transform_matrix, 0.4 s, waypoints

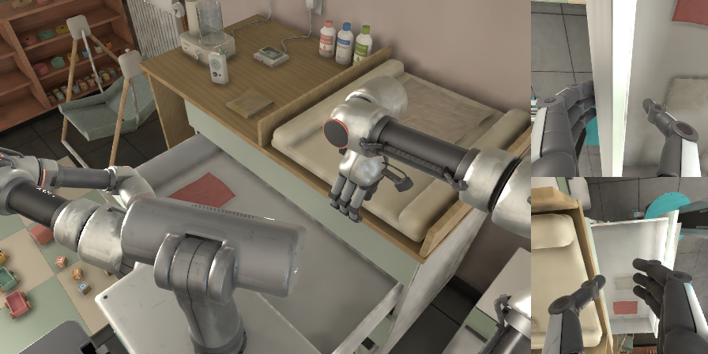R 441 63 1035, 0 0 -100, -100 1 0, 40, tips 0 -30 145, 23 27 146, 0 27 146, -23 27 146. L 180 522 674, 5 0 -100, 100 -6 5, 67, tips 0 43 145, 23 -42 147, 0 -42 147, -23 -42 147. Base. Camera -40 -209 1639, 46 53 -71, 73 -68 -4
right matrix: -0.011 -1.000 0.001 0.441 -1.000 0.011 -0.004 0.063 0.004 -0.001 -1.000 1.035; gripper: 0.040; thumb: 0.000 -0.030 0.145; index: 0.023 0.027 0.146; middle: 0.000 0.027 0.146; ring: -0.023 0.027 0.146
left matrix: 0.055 0.997 0.050 0.180 0.998 -0.055 -0.001 0.522 0.002 0.050 -0.999 0.674; gripper: 0.067; thumb: 0.000 0.043 0.145; index: 0.023 -0.042 0.147; middle: 0.000 -0.042 0.147; ring: -0.023 -0.042 0.147
base: 0.000 0.000 0.000

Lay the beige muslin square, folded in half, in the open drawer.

right matrix: -0.011 -1.000 0.007 0.447 -1.000 0.011 -0.005 0.061 0.005 -0.007 -1.000 1.036; index: 0.023 0.028 0.146; middle: 0.000 0.028 0.146; ring: -0.023 0.028 0.146
left matrix: 0.055 0.997 0.051 0.174 0.998 -0.055 -0.001 0.523 0.002 0.051 -0.999 0.689; gripper: 0.064; thumb: 0.000 0.039 0.145; middle: 0.000 -0.038 0.147; ring: -0.023 -0.038 0.147
